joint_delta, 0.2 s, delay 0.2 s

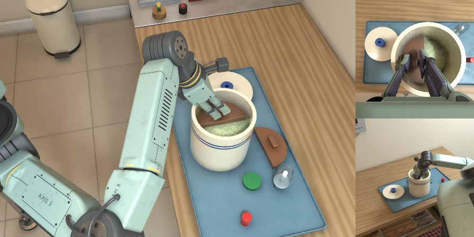R joints 33 102 -65 119 -95 92 64, 668 236 156, 45 21 -87, 42 -91 0, 23. Torso joints 578. Camera 691 -310 853, -13 57 -81, 98 21 -1

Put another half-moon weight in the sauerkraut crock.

R496517533475523515473511
